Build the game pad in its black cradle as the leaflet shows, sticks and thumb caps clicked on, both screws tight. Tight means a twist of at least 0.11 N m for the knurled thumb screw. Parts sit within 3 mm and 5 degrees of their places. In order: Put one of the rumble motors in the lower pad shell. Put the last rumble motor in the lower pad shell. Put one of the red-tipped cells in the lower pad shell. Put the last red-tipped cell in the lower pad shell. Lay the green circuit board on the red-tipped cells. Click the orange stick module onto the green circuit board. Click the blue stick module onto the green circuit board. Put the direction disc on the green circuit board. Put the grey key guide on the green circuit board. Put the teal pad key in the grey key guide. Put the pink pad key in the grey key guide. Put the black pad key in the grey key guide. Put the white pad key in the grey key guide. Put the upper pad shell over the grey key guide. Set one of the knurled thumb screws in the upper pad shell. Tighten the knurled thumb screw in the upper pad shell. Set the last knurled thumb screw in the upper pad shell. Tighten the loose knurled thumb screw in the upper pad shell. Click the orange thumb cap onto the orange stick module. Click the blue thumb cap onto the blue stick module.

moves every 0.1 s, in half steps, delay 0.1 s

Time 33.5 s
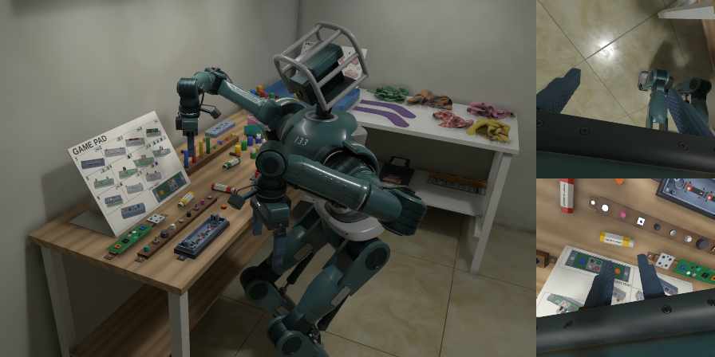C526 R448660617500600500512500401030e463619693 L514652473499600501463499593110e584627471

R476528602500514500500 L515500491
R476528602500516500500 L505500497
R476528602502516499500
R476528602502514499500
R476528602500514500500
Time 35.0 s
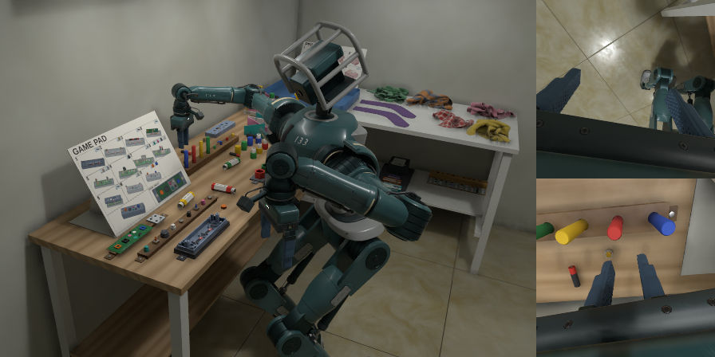C526 R427691697501600500468500405030e498642725 L517652472500600501463499593110e585628471

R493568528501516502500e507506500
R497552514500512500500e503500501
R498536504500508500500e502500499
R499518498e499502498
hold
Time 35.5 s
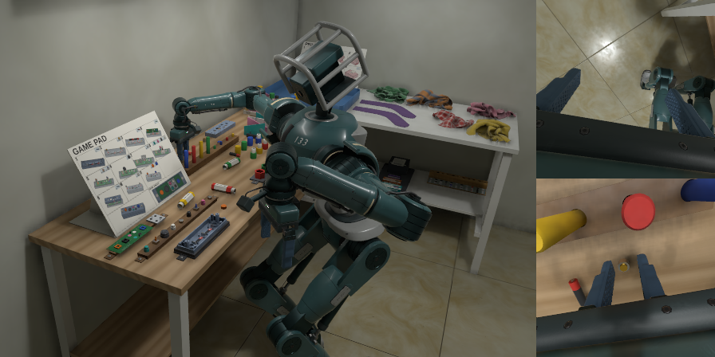C526 R426704701501600500460500408030e498643725 L517652472500600501463499593110e585628471

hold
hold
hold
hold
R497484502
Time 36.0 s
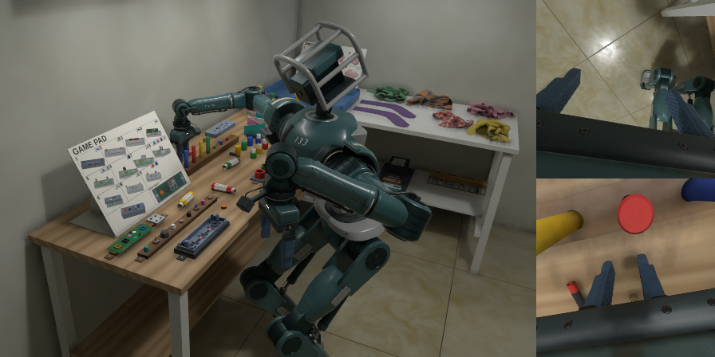C526 R426704701500600500460500408030e498643725 L517652472500600501463499593110e585628471

R491468505
R470462516
R447468528
R436498533
R439526531
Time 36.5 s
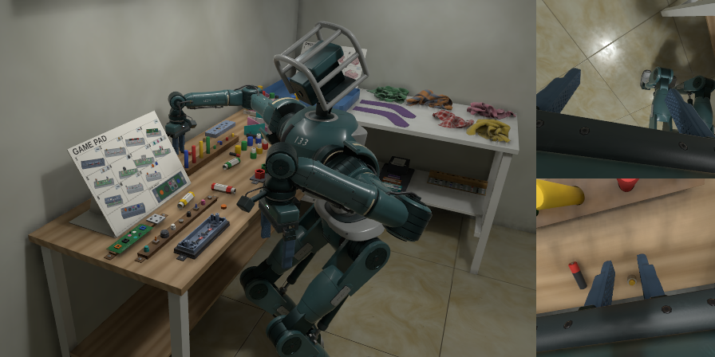C526 R417697706501600500460500408030e490641722 L517652472500600501463499593110e585628471

R463536520501500502500
R486532508
R499520503
hold
hold
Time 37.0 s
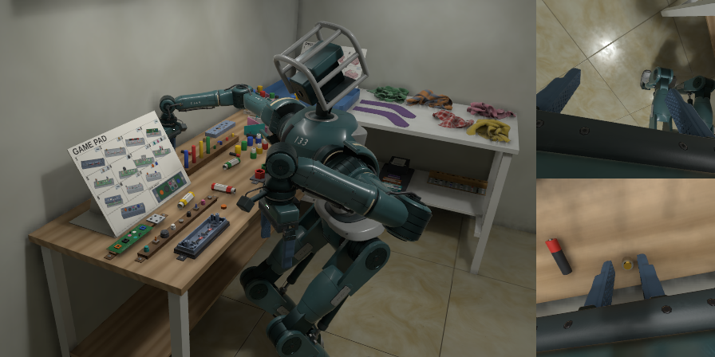C526 R412704709500600500460500408030e486640719 L517652472500600501463499593110e585628471

R500500500
hold
R497508499
R497516499
R500518500
R500514500
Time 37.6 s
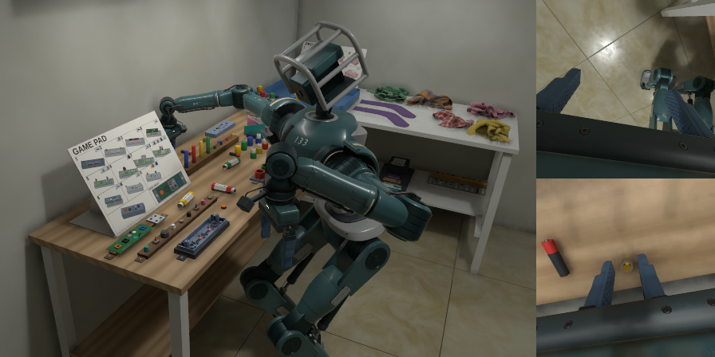C526 R411706709500600500460500408030e486640719 L517652472500600501463499593110e585628471

R500510500
R500504500
hold
R500498500500500500478
hold
R500500500
hold
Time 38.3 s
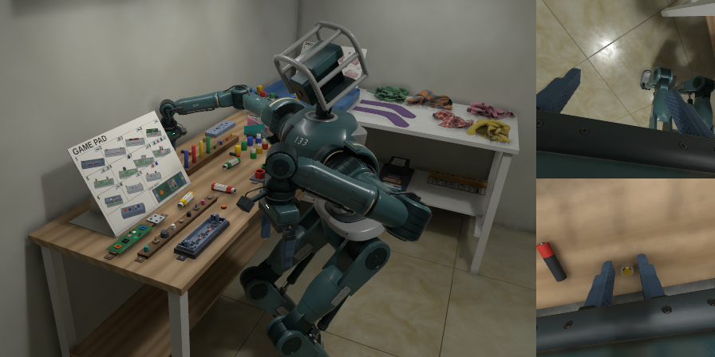C526 R411707709500600500460500408030e486640719 L517652472500600501463499593110e585628471

hold
hold
hold
hold
hold
hold
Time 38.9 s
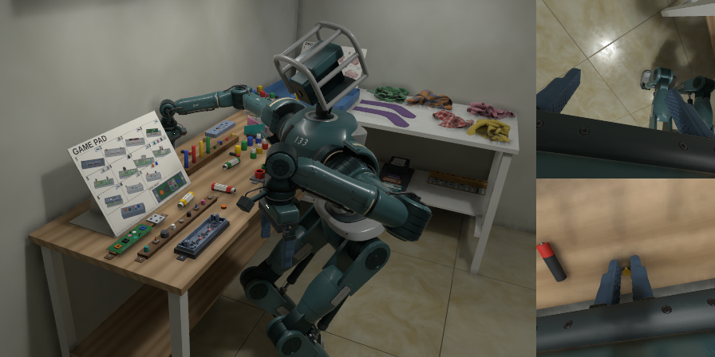C526 R411707709500600500460500408014e486641719 L517652472500600501463499593110e585628471

hold
hold
R501484497500494500500
R502466496500486500500
R506446487500480500500
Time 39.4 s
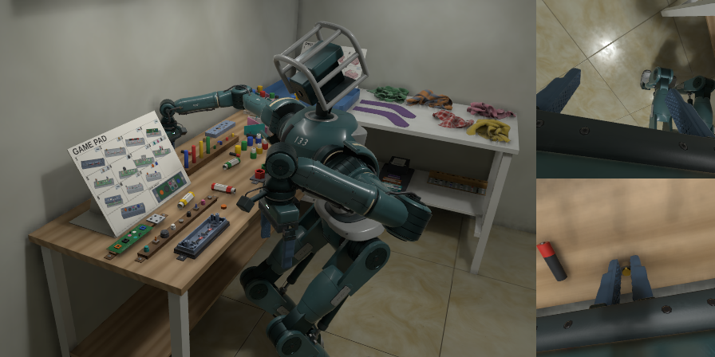C526 R411705708500600500463500407014e486640719 L517652472500600501463499593110e585628471

R513432476500478500500
R521432461500476500500
R529440447500476500500
R535450431500476500500
R542460420499474498500
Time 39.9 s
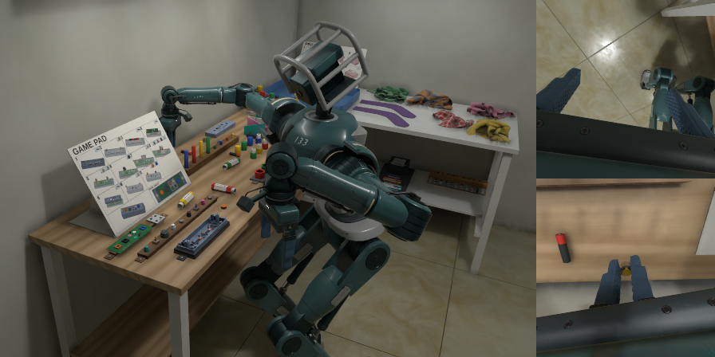C526 R417688699499600500483500401014e490640721 L517652472500600501463499593110e585628471

R548472410499474498500
R550482406499476498500
R552490402499476498500
R552494402499476498500
R550498401499476498500
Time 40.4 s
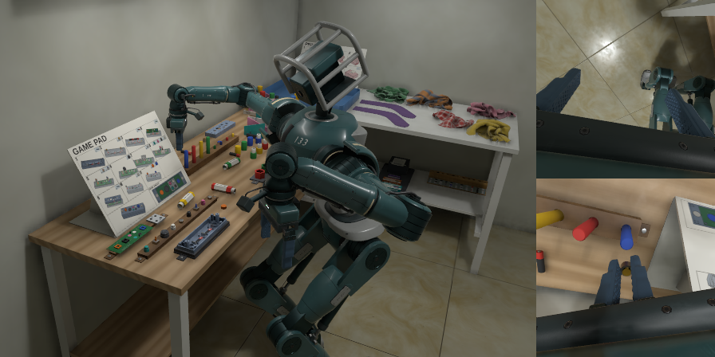C526 R430683674500600500507500400014e488639721 L517652472500600501463499593110e585628471

R547500401499476498500e467480480 Le500502500
R546502399500476500500e460472473
R541500399500476500500
R538500397499476498500
R535500396499476498500
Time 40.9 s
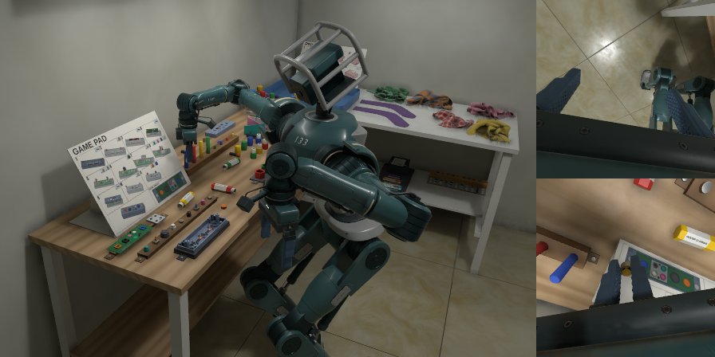C526 R443682647500600501529501404014e476633712 L517652472500600501463499593110e585628471

R532500396498476501500
R528500396498476501500e439468427
R524500394499476498500e439466416
R521500393500476500500e442472406
R518500392500476500500e448478400
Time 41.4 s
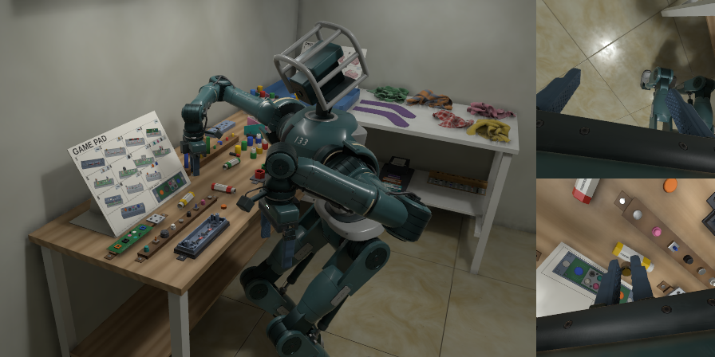C526 R451683618500600501550500413014e460624690 L517652472500600500463499593110e585628471

R516500392498476501500e455486396
R510500390498476501500e464486395
R507500390498476501500
R506500391500474500500
R506500391500474500500
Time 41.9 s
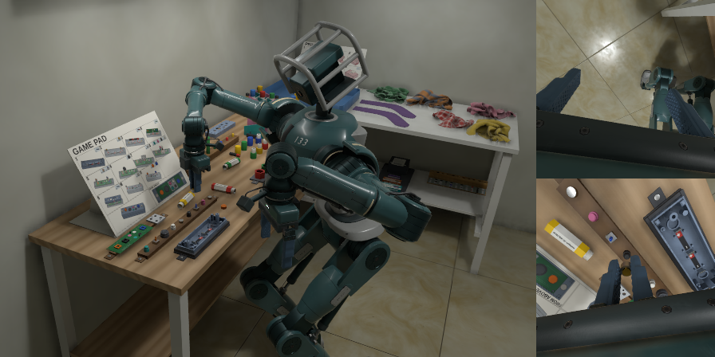C526 R455683588500600501568501427014e451621661 L517652472500600500463499593110e585628471

R506500391498476501500
R506504391498476501500e504502396
R504514396498476501500e510510398
R504526404498476501500e513520407
R503542425497476499500e512530427
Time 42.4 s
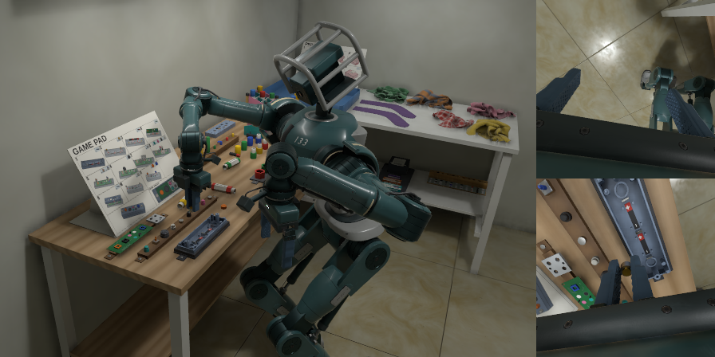C526 R458685560500600501583500444014e452624632 L517652472500600500463499593110e585628471

R499550449500476500500e509534450
R497546476500480500500e505524474
R498534492498488501500e500516496
R498516501498494501500
hold
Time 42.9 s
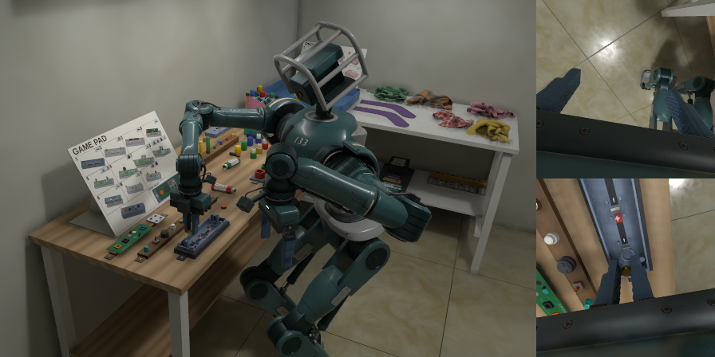C526 R458696550500600500591500459014e453630625 L517652472500600501463499593110e585628471

R500500500
hold
R500502500
R500514500
R501528497
R501534497
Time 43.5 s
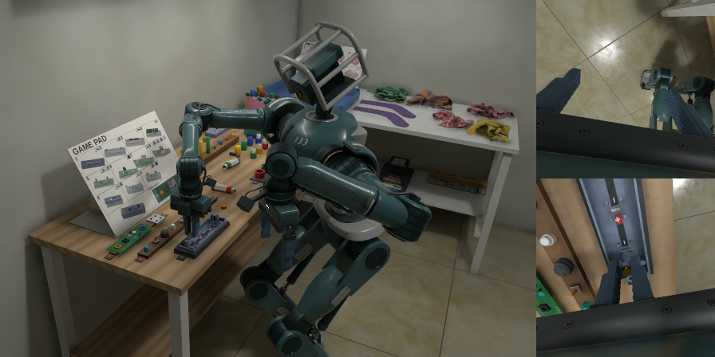C526 R458700550500600500592500460014e453632625 L517652472500600501463499593110e585628471

R501534497
R502526499
R500516500
R500510500
R500508500
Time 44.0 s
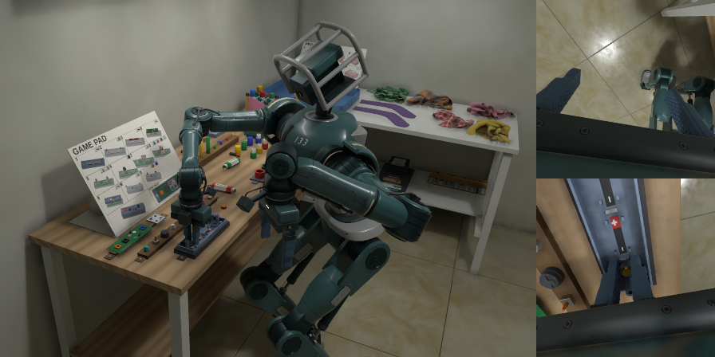C526 R458705550500600500592500460014e453635624 L517652472500600501463499593110e585628471

hold
hold
R500504500500500500510
R500504500500500500504
hold
hold
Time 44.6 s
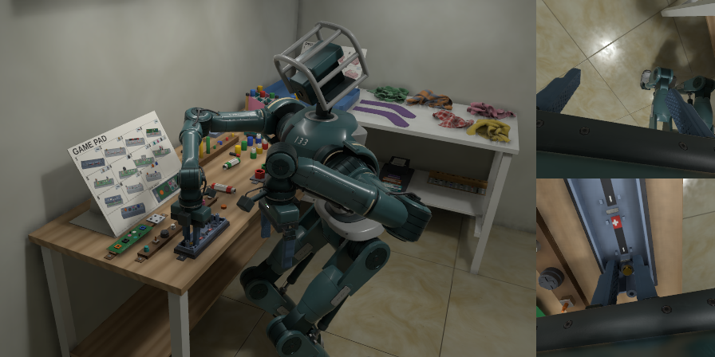C526 R458705549500600500592500460018e453635624 L517652472500600501463499593110e585628471

R501494502
R501478502
R500454504500506500500
R500434512500520500500
R498428527500530500512
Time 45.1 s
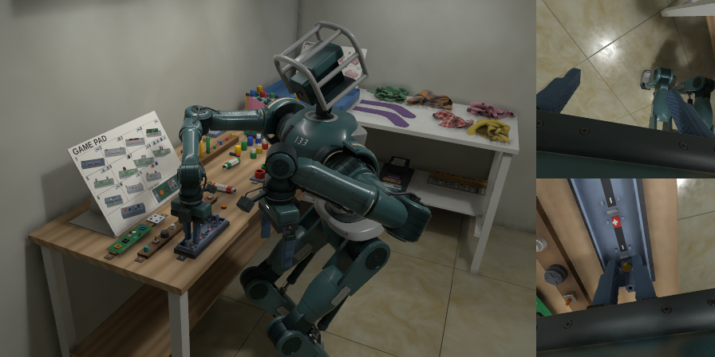C526 R459696551500600500589500454018e453630626 L517652472500600501463499593110e585628471

R497438549502538499500
R495452571502542499500
R493466591500542500500
R492478606500540500500e492474606
R493488610500540500500
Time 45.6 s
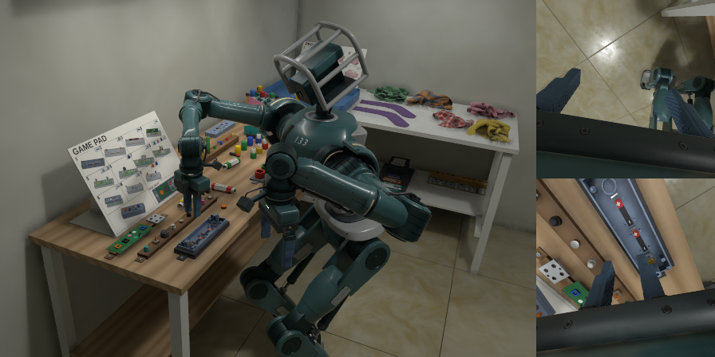C526 R457684571500600500566500425030e450622647 L517652472500600501463499593110e585628471

R494496612502542499500
R492500613502542499500
R492502613502542499500
R494502612500540500500e530504610
R493500610500540500500e539506610
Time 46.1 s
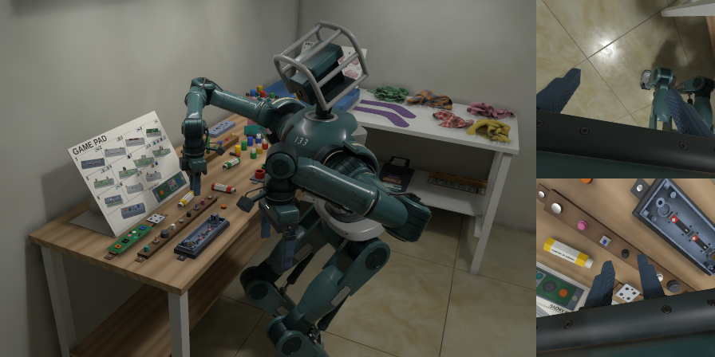C526 R454684601500600500532500405030e454622677 L517652472500600501463499593110e585628471

R493498610502542499500e546514605
R491500611502542499500e555522605
R493502610502540499500e563528602
R493500610502540499500e570532595
R492500608500540500500e577538587
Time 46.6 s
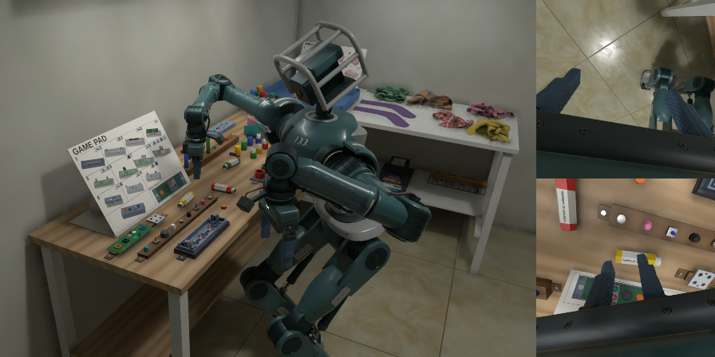C526 R452684629500600500498500400030e470628705 L517651472500600501463499593110e585628471

R492500608500540500500e582540576
R491500611502542499500 Le501494502
R490500610502542499500
R490500610502540499500
R491500611500540500500
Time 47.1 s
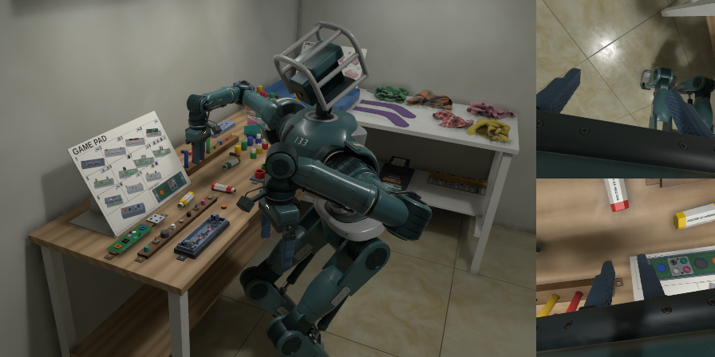C526 R449683659500600500460500408030e492640723 L517651472500600501463499593110e585627472

R491498611500540500500
R489500612502542499500
R488500611502542499500
R490500610503542501500
R491500611503540501500
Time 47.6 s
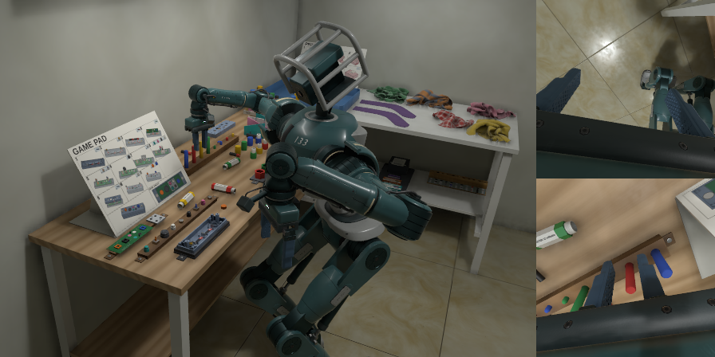C526 R446683692500600499425500433030e509649728 L517652472500600501463499593110e585627472

R489500612502540499500e537494507
R489498612500542500500e529486506
R488498611501542502500e524484504
R488498611503540501500e511488503
R488502611503540501500e498492501
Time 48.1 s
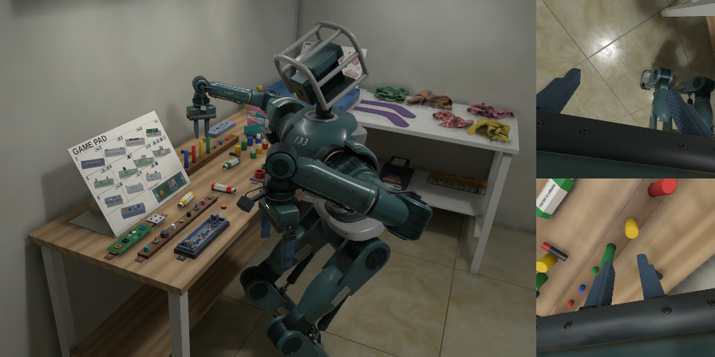C526 R444683719500600499407500463030e517647729 L517651472500600501463499593110e586627472

R488506611503540501500e490500499
R487512609501542502500
R486522607500542500500
R489534596502540499500
R491546581503540501500
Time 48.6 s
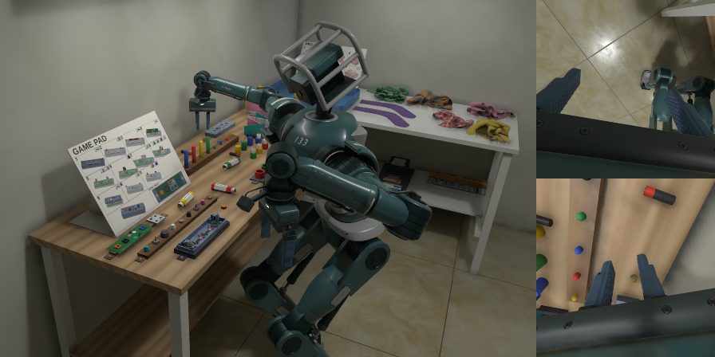C526 R441687749500600499400500501030e512645729 L517652472500600501463499593110e585627472

R492556559503542501500
R492564540501542502500
R492558521501536502500
R496544509500526500500
R497526502500516500500
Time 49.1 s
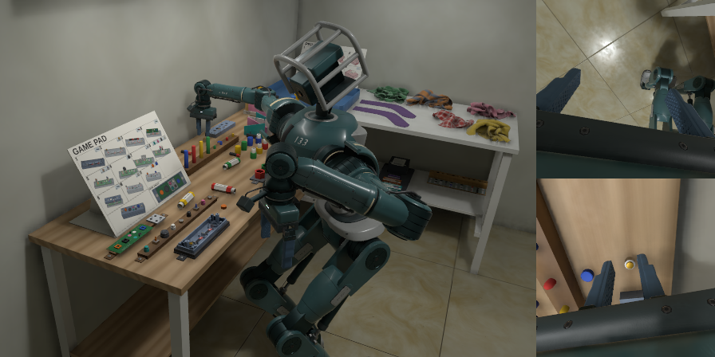C526 R440702761500600499407500538030e508644728 L517652472500600501463499593110e585627472

hold
hold
hold
R500500500
hold
R501502506
